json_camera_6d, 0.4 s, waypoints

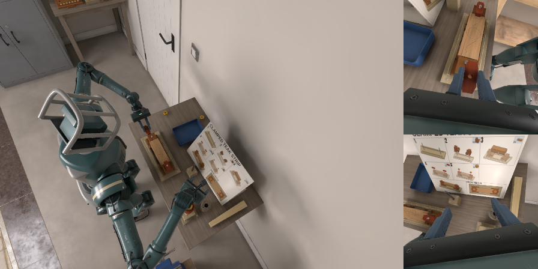R -12 252 1100, 29 -6 95, 79 58 -20, 82. L -345 -35 1403, 30 87 39, -84 43 -32, 27. Base. Camera 2189, 10 -46 -88
{"right": {"position": [-0.012, 0.252, 1.100], "rotation": [0.543, -0.811, -0.218, 0.788, 0.582, -0.202], "gripper": 0.082}, "left": {"position": [-0.345, -0.035, 1.403], "rotation": [0.443, 0.230, -0.867, -0.844, 0.434, -0.316], "gripper": 0.027}, "base": [0.000, 0.000, 0.000]}

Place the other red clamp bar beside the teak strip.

{"right": {"position": [-0.012, 0.252, 1.100], "rotation": [0.543, -0.811, -0.217, 0.788, 0.582, -0.202], "gripper": 0.082}, "left": {"position": [-0.353, -0.029, 1.402], "rotation": [0.417, 0.243, -0.876, -0.865, 0.401, -0.301], "gripper": 0.001}, "base": [0.000, 0.000, 0.000]}
